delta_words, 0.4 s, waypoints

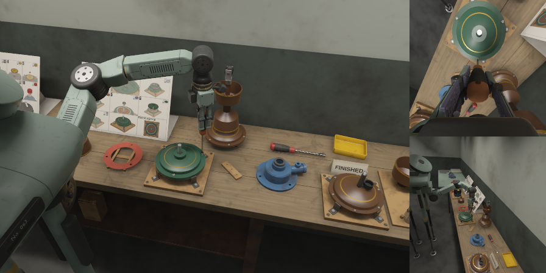R -3 708 913, 0 100 0, -36 0 93, 31. Base. Camera 934, 0 65 76, 100 -1 0

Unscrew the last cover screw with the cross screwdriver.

R left 2 down 2 ccw 54 close 9 B500500500
